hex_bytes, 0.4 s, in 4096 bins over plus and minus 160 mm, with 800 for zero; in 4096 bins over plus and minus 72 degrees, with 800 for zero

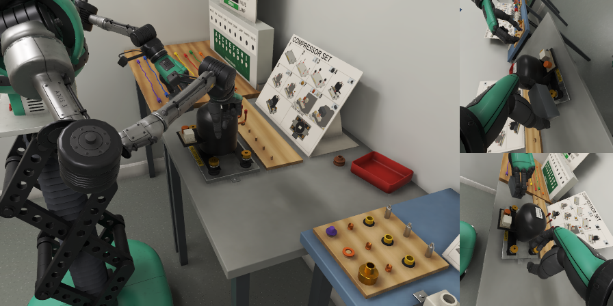R -29 498 882, 0 100 0, 14 0 99, 34, tips 15 22 124, 24 71 125, 6 71 125, -10 40 66, -21 39 59. L -164 533 1146, 27 94 21, -60 0 80, 80, tips 15 0 125, 23 -95 126, 6 -95 126, -10 -42 57, -22 -42 51. Base. Camera 1485, 0 55 84, 100 1 0

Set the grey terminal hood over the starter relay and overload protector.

800800800800800800A798008008008008008008008008008008008008008008009E33E66F08637FD918519800800800800800800800800800800800800800800800800800800
